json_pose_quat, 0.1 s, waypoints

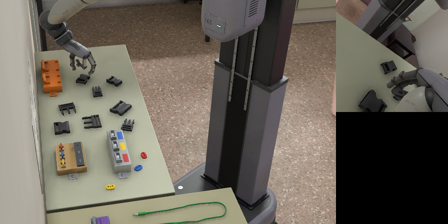R 375 -357 46, 0 0 -100, -48 88 0, 49, tips 13 8 105, 20 70 105, 5 69 105, -8 34 55. Base. Camera 1320 966 1058, -58 -56 -59, -71 70 3
{"arm": {"position": [0.375, -0.357, 0.046], "rotation": [0.001, 0.249, -0.969, -0.001], "gripper": 0.049, "thumb": [0.013, 0.008, 0.105], "index": [0.020, 0.070, 0.105], "middle": [0.005, 0.069, 0.105], "ring": [-0.008, 0.034, 0.055]}, "base": [0.000, 0.000, 0.000]}

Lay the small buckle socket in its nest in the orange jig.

{"arm": {"position": [0.373, -0.356, 0.015], "rotation": [0.001, 0.253, -0.968, 0.000], "gripper": 0.038, "thumb": [0.013, 0.013, 0.105], "index": [0.020, 0.064, 0.105], "middle": [0.005, 0.063, 0.105], "ring": [-0.008, 0.033, 0.056]}}
